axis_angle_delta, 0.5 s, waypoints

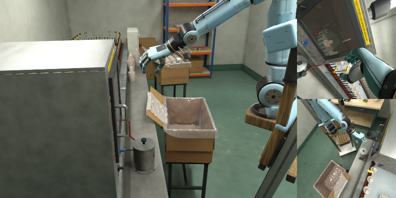R 663 224 1241, 47 -10 -88, 51 84 18, 46, tips 15 16 124, 21 77 125, 4 78 125, -12 78 122, -27 80 109. Camera -39 1036 1574, 61 -68 -41, -75 -66 -2

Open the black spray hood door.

position: -4.6 7.6 -3.1; rotation: -0.11 -0.27 0.96 24.3; gripper: 4.6; thumb: 0.0 0.0 0.1; index: 0.0 0.0 0.0; middle: 0.0 -0.1 0.0; ring: 0.0 0.0 0.0
